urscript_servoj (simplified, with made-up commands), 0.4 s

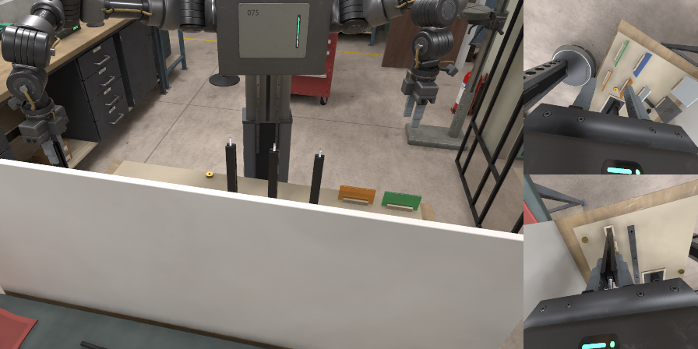R joints 116 57 -128 73 -79 18 27, 519 -578 1139, 0 0 -100, -97 24 0, 20. L joints 135 54 -132 128 -72 17 67, 411 379 1184, 0 0 -100, 100 0 0, 50. Torso joints 886. Base. Camera 1350 -84 1722, -79 3 -62, 3 100 1
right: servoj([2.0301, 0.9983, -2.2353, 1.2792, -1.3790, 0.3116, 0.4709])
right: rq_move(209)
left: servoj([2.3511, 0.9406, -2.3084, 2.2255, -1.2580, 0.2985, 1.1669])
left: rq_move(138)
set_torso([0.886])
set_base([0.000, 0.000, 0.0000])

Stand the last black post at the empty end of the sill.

right: servoj([2.1426, 1.0079, -2.2239, 1.7143, -1.3747, 0.2714, 0.8760])
right: rq_move(255)
left: servoj([2.3498, 0.9396, -2.3084, 2.2237, -1.2574, 0.2984, 1.1661])
set_base([0.000, 0.000, -0.0002])
